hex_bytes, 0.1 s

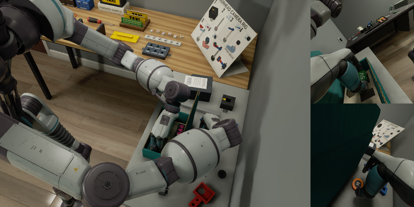R 202 931 579, -20 98 4, 18 0 98, 39, tips 21 17 153, 21 99 154, 9 54 93. L 11 963 550, -10 98 -16, 35 18 92, 21, tips 22 -28 153, 23 -83 155, 9 -56 79. Base. Camera 1008, 0 78 63, 100 0 0

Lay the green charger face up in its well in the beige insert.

800800800800800800AC580080080080080080080080080080D810804800800800F2E800800800800800800800800800800800800
